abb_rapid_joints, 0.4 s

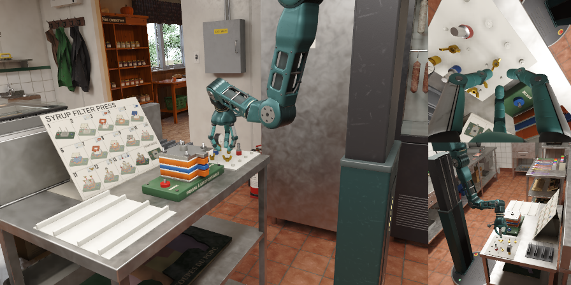R joints 15 7 102 -32 -86 -127, 426 -152 65, 0 0 -100, -31 95 0, 32, tips 0 -24 152, 21 12 152, -21 12 152. Torso joints 831. Base. Camera -231 902 435, 53 -80 -27, -84 -54 -4
MoveAbsJ [14.9,6.8,102.4,-32.5,-85.5,-127.3], vmax, fine, tool0;
g_MoveTo 31.8;
Set_thumb [0.0,-24.2,152.1];
Set_index [20.9,12.1,152.5];
Set_middle [-21.0,12.1,152.2];
Set_torso [830.7];
Set_base [0.0,0.0,0.0];

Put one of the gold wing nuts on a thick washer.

MoveAbsJ [16.4,7.6,98.4,-34.3,-84.2,-123.2], vmax, fine, tool0;
g_MoveTo 31.6;
Set_thumb [0.0,-24.3,152.1];
Set_index [21.3,11.8,152.4];
Set_middle [-20.7,12.0,152.2];
